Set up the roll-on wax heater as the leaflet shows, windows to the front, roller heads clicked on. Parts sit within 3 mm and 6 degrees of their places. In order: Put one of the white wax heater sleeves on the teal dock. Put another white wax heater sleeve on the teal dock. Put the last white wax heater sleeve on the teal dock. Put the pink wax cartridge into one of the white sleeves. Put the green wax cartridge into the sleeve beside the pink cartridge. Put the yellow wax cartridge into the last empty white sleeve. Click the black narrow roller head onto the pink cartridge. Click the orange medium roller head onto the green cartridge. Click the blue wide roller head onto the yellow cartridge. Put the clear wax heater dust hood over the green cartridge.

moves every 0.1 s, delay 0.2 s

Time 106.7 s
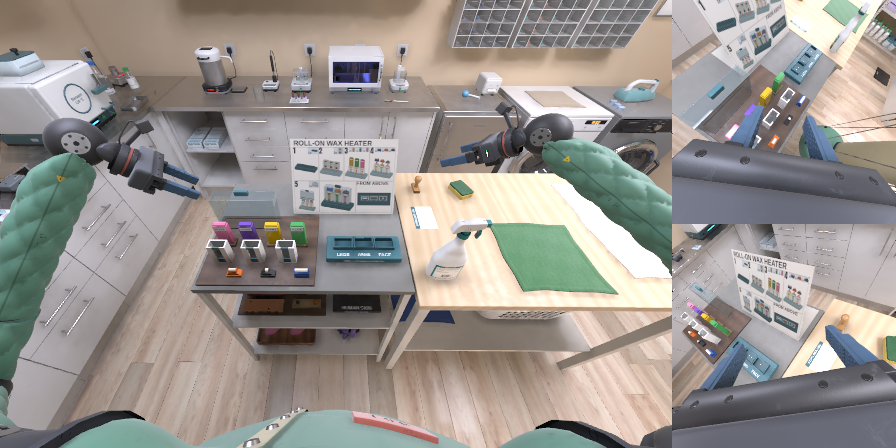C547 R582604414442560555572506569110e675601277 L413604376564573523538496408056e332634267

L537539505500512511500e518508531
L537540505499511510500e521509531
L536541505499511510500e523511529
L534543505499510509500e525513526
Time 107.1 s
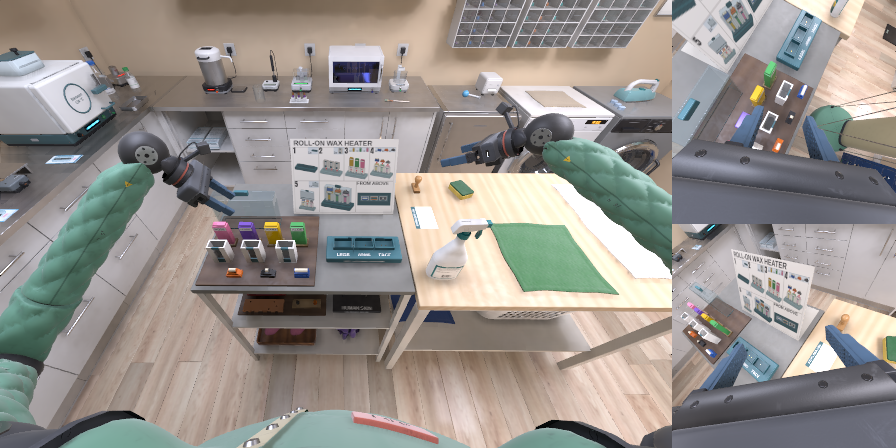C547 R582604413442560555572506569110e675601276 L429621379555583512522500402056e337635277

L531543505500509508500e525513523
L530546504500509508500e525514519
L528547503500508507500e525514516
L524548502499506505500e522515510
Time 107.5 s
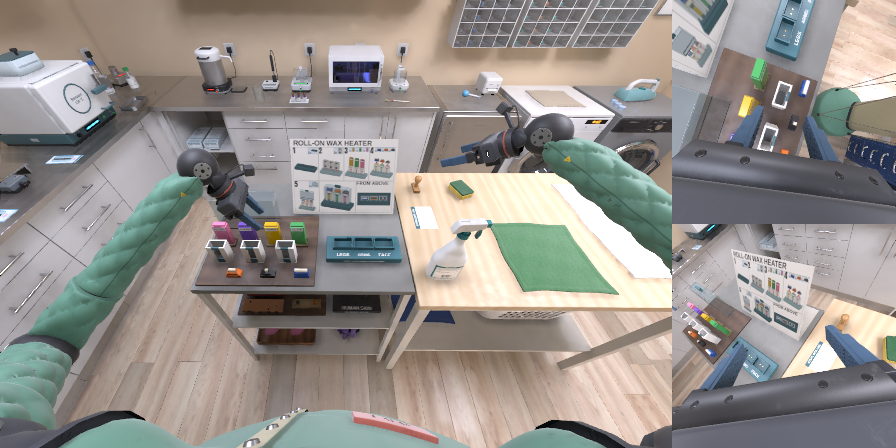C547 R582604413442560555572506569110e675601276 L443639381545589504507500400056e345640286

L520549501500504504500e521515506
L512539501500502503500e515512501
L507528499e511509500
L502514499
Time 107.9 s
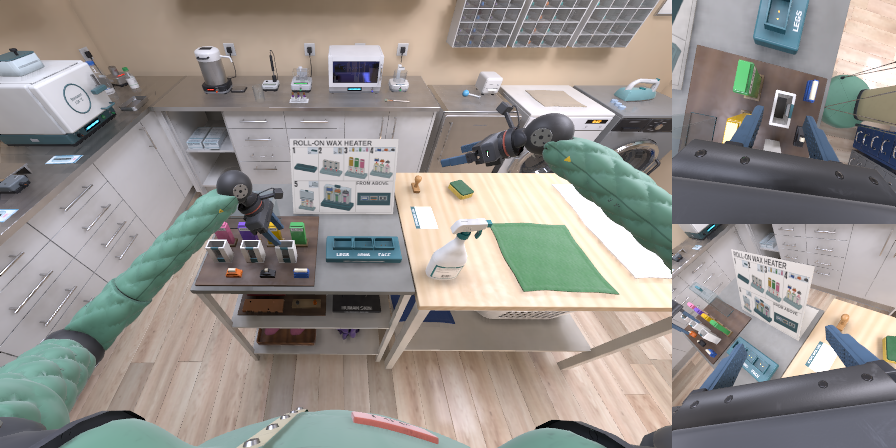C547 R582604413442560555572506569110e675601276 L452660382538592499499500400056e353646290

L500504499501500500500
hold
hold
hold
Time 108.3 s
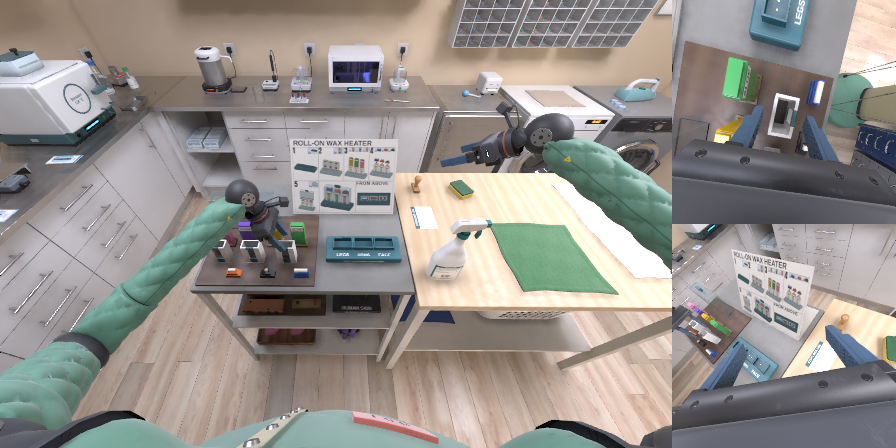C547 R582603413442560555572506569110e675601276 L454665383538593499499500400056e355648289

hold
hold
L498498498
hold
L498498498
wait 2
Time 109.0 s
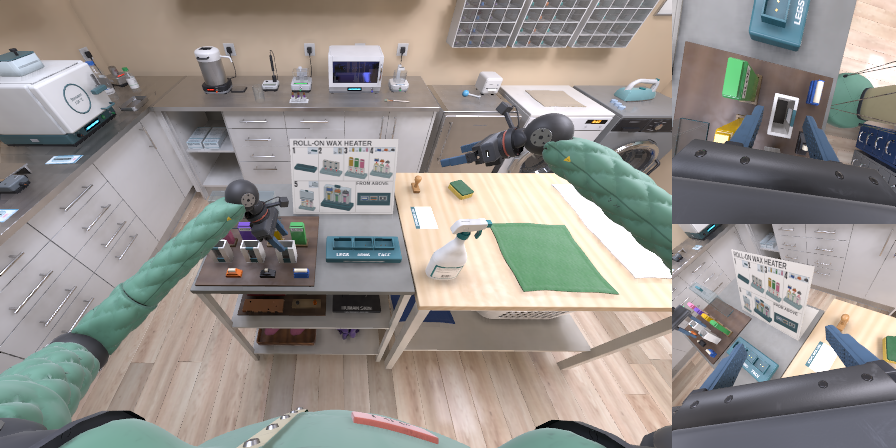C547 R582604413442560555572506569110e675601276 L454665382538593499499500400056e355648288

hold
Le493489509
Le483477514
Le479471516
Le481471516
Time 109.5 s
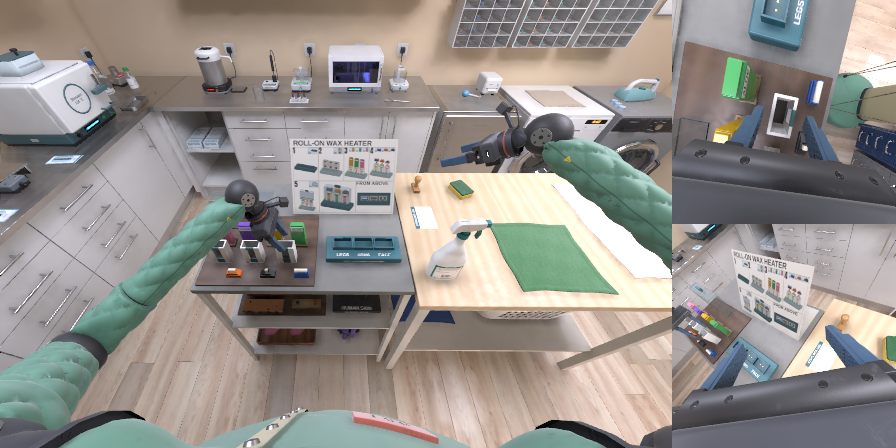C547 R582604413442560555572506569110e675601276 L454665382538593499499500400056e354646289

Le482470517
Le484471516
Le486471516
Le488471516
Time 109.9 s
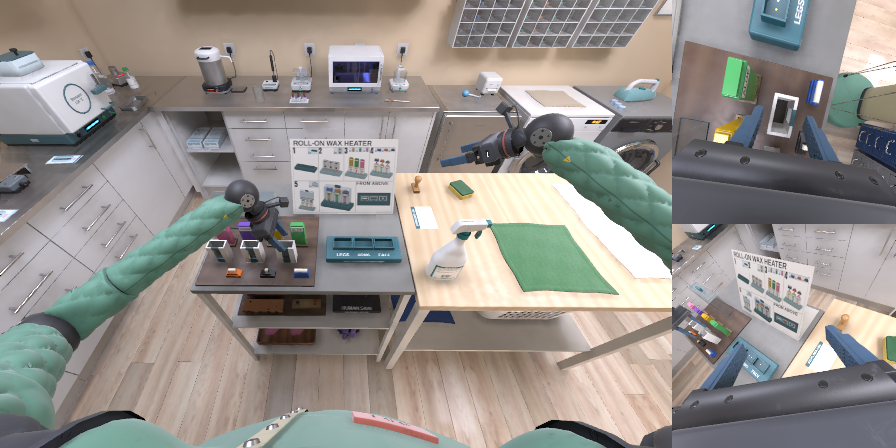C547 R582604413442560555572506569110e675601276 L454665382537593499499500400056e344633294

L499498499e489471516
Le491472516
Le492473516
Le493474516
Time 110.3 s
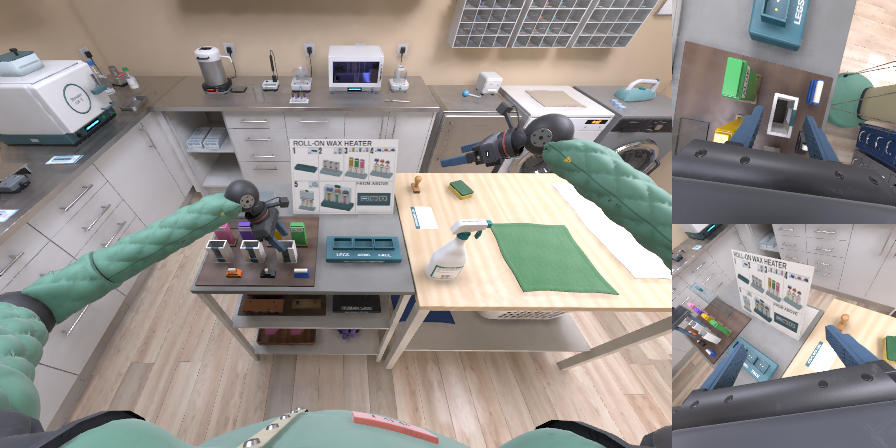C547 R582604413442560555572506569110e675601276 L454665382537593500499500400056e338621300

Le495474516
Le496475515
Le497474515
Le498475515
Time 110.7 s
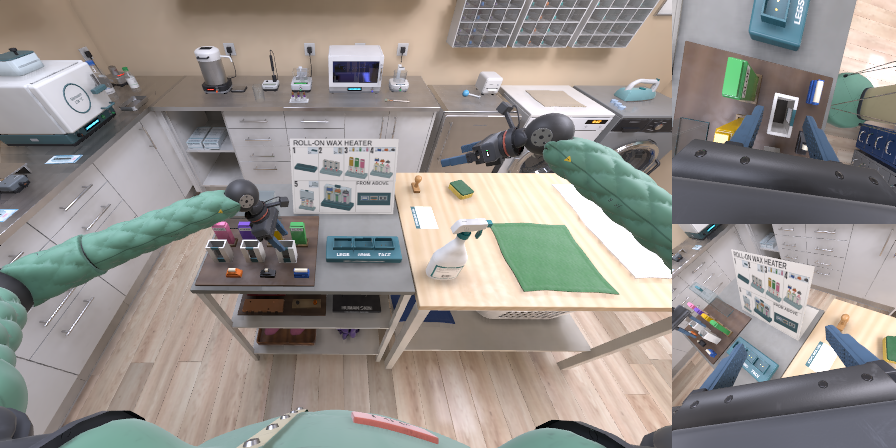C547 R582603413442560555572506569110e675600276 L454665382537593500499500400056e333609305

Le499478514
hold
hold
hold
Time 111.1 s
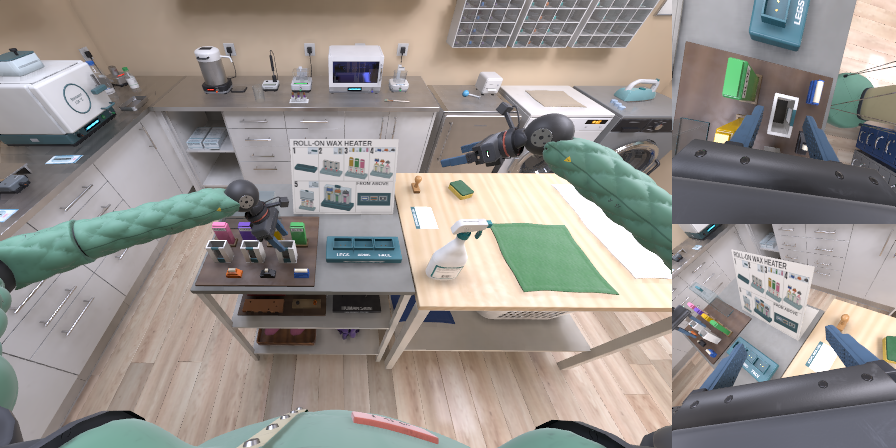C547 R582604413442560555572506569110e675600276 L454665382538593500499500400056e331598309

L501506499
L502514500
L503518499
L503515499
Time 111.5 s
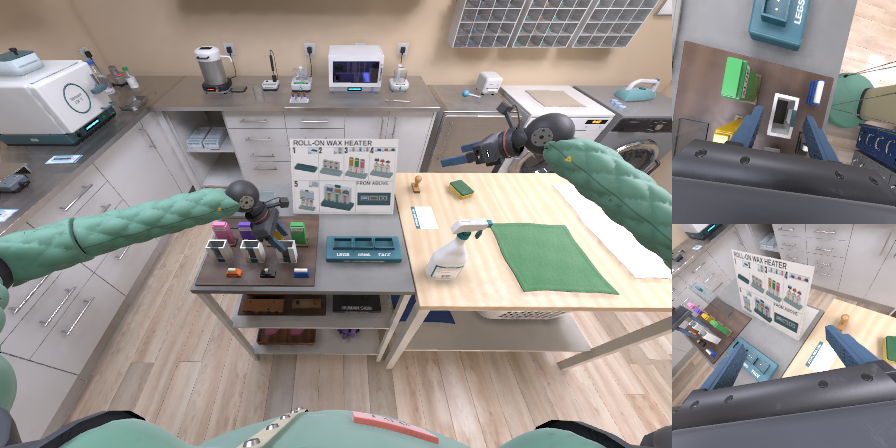C547 R582603413442560555572506569110e675600276 L454667382538593499499500400056e331597310

L502510499
L501506499
L500502499500500499500
hold
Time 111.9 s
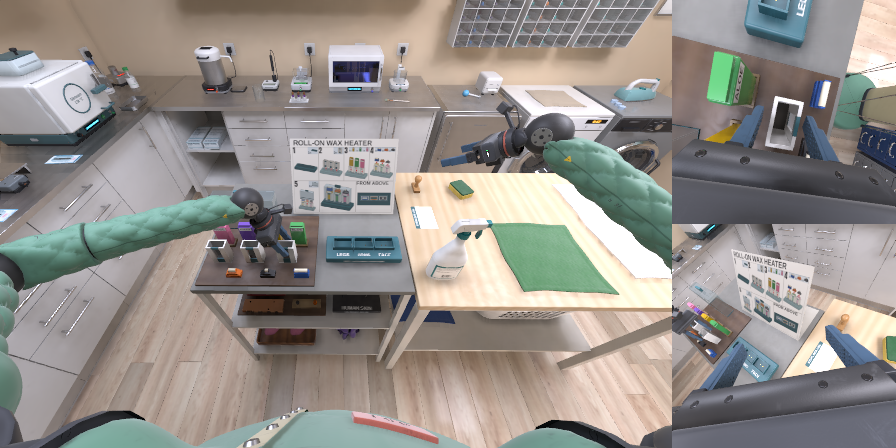C547 R582603413442560555572506569110e675600276 L455673382538593499499500400056e333600310

hold
L499498499500500500468
hold
hold
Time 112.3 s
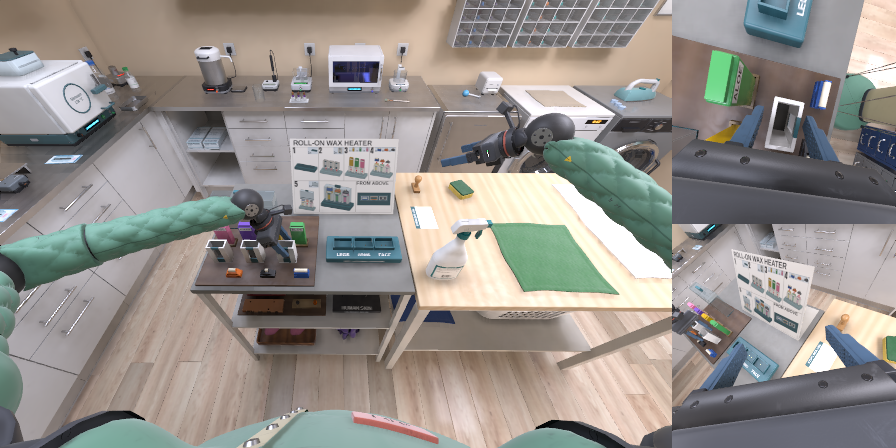C547 R582603413442560555572506569110e675600276 L456673382538592499499500400056e333601310

L499499499
hold
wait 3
L501490499
L505482500
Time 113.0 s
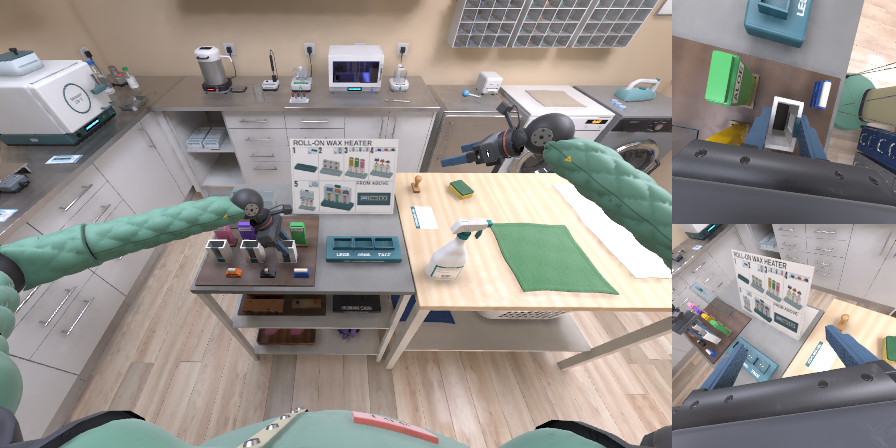C547 R582603413442560555572506569110e675600276 L456673382538592499499499400036e333601310

L518475502
L531475502e521500526
L544477504501501501500
L551482505
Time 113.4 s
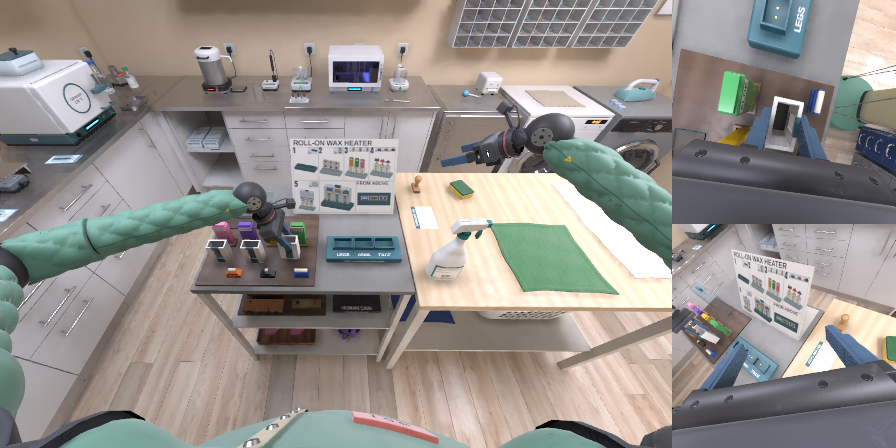C547 R582603413442560555572506569110e675600276 L461666383538592499499499400036e334600312

L555488506
L555490506
L553493506
L553494505
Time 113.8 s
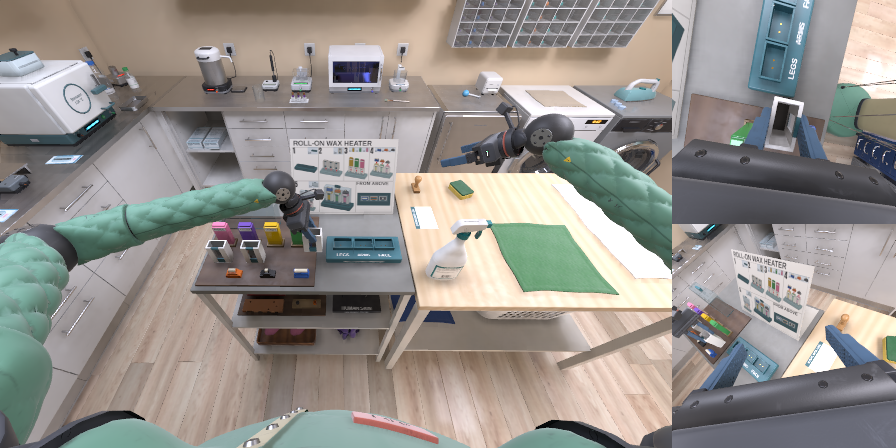C547 R582604413442560555572506569110e675600276 L482660385537593499498500400036e347603325

L553495505e548508531
L554495505e550507530
L555496506e552507528
L554497506e552508525
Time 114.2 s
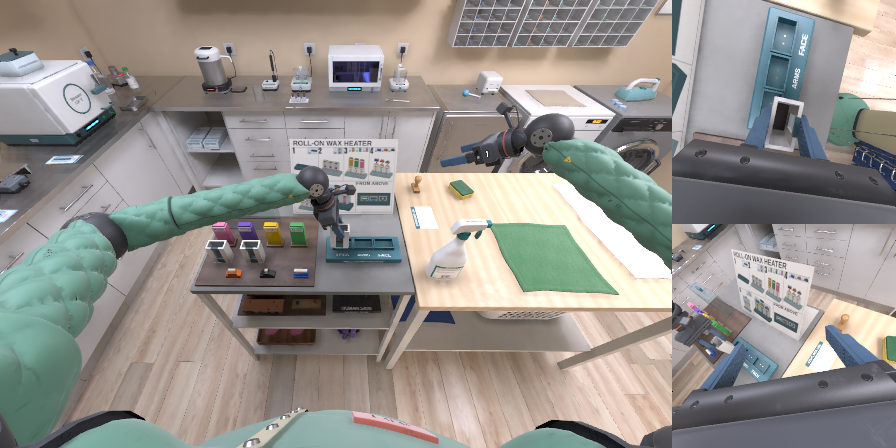C547 R581604413442560555572506569110e675600275 L504659388537593499498500400036e365607338

L554497506e554506523
L554499506e554506521
L548500505
L541503503500499499500
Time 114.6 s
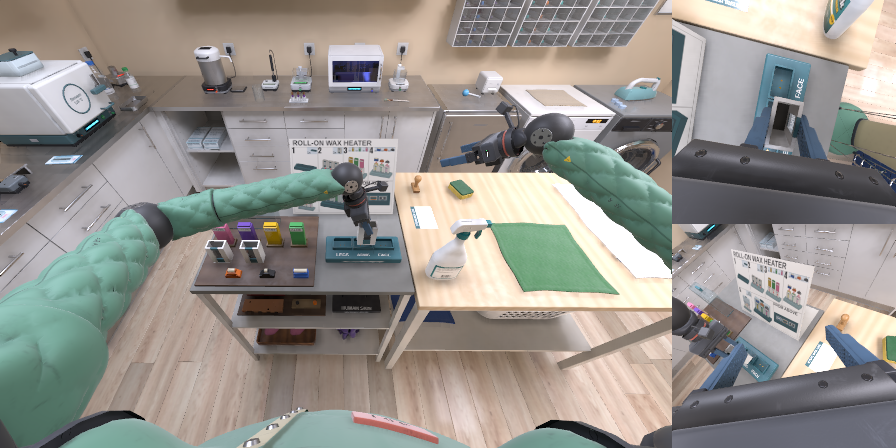C547 R581604412442560555572506569110e674601275 L527658391537593499498500400036e384609348

L525505502
L513507500
L503504500
hold
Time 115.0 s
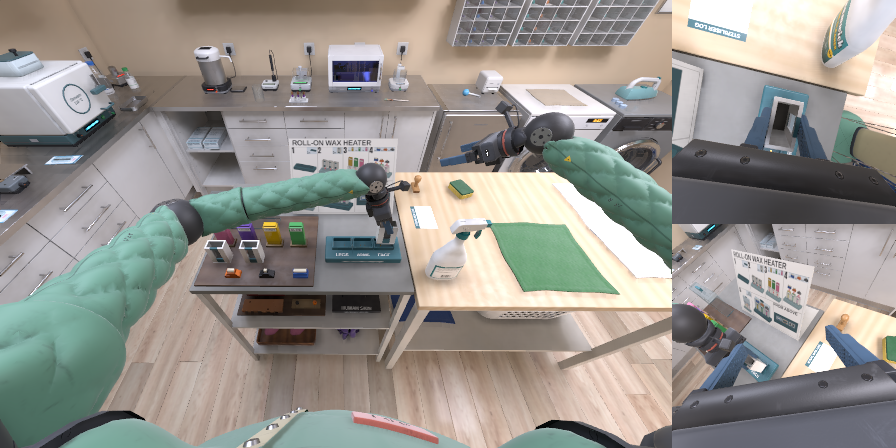C547 R580603412442560555572506569110e674600275 L542660392538593499499500400036e400611352

hold
hold
hold
hold
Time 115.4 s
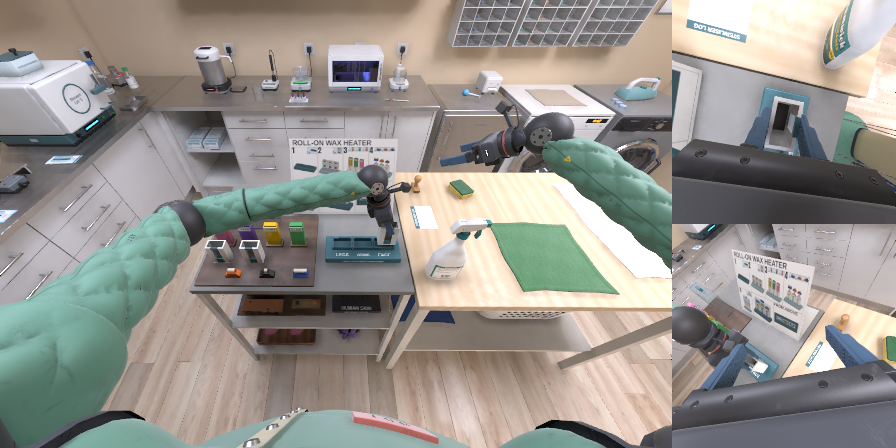C547 R581603412442560555572506569110e674600276 L543661393538593500499500400036e401611353

L499499498
L499500498
L498502498
L498503499501500500500
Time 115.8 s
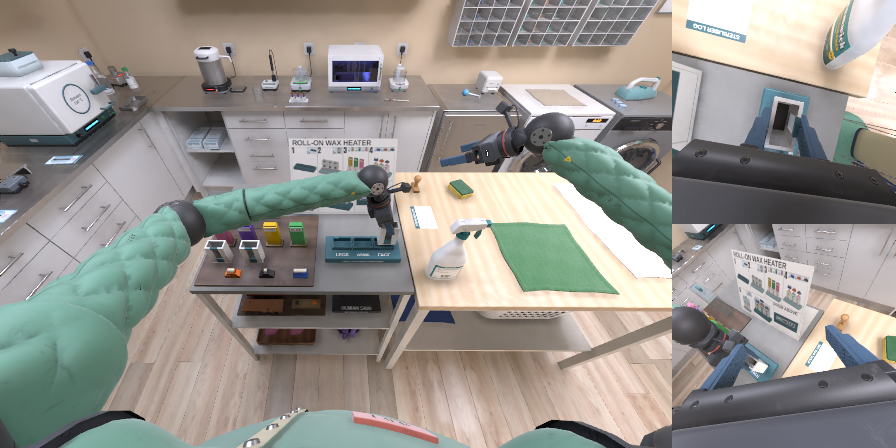C547 R581603412442560555572506569110e674600276 L543661392538593499499500400036e401612352

L498504499
L499504499
L499504499
L499498499
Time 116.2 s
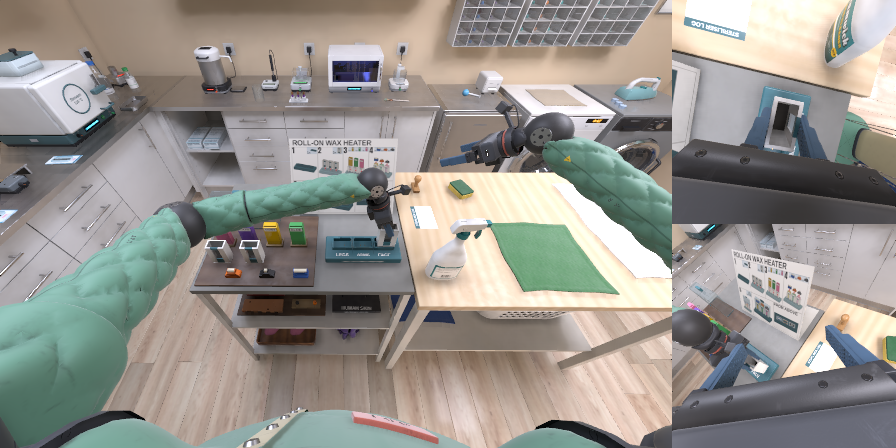C547 R581603412442560555572506569110e674600276 L542663392538593500499501400036e401612352

hold
hold
hold
hold
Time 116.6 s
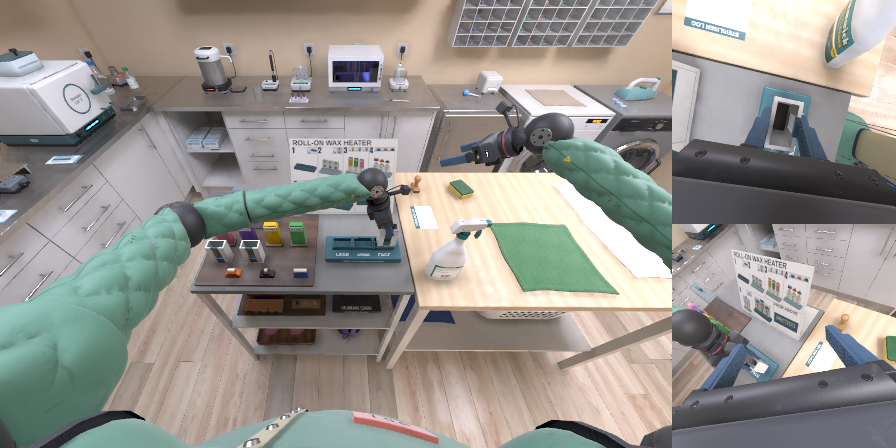C547 R581603413442560555572506569110e674600276 L542663393538593500499501400036e401612352

hold
L499496498
L499494498
hold
hold
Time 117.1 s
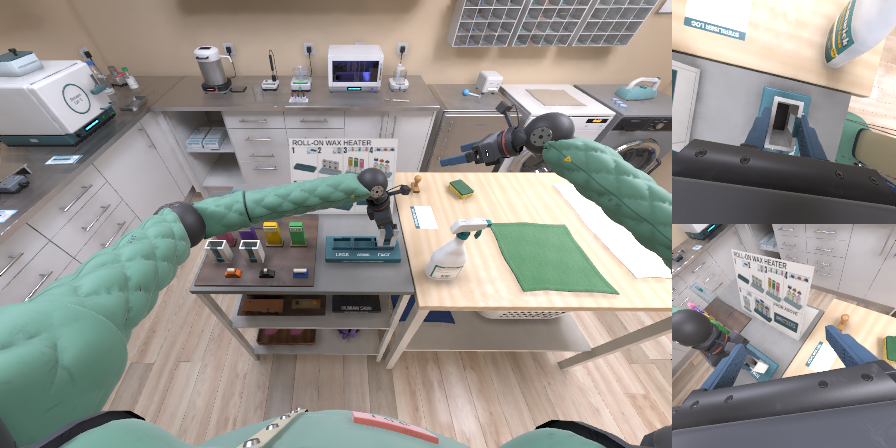C547 R581603412442560555572506569110e674600276 L542663392538593500499501400036e401612352

hold
L498499499500501500500
L496499499499501501500
L495501499
L496502499
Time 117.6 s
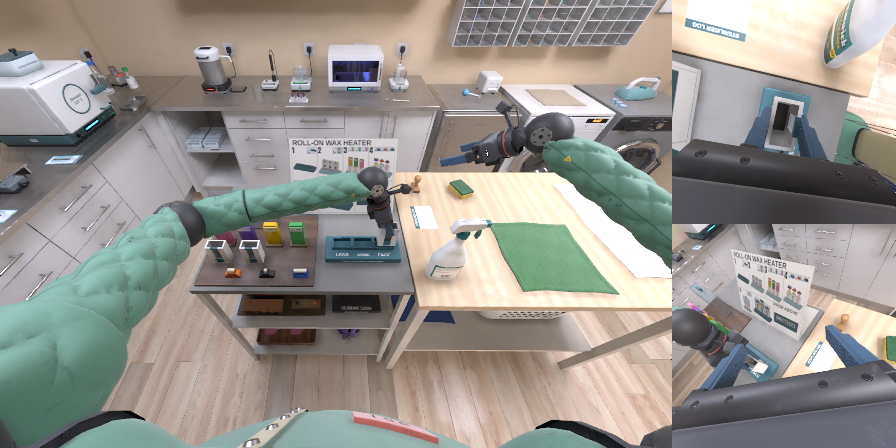C547 R581603412442560555572506569110e674600276 L542662392538593500498501400036e401612352

L498503498
L499503498
L499503499
L499504499
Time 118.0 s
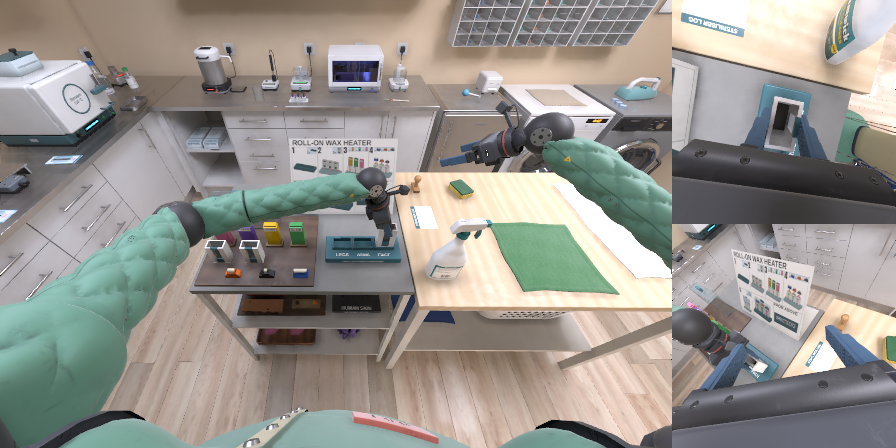C547 R581603412442560555572506569110e674600276 L541664392537593499498500400036e401612352

L500504498
L500503498
L500503498
L499503498
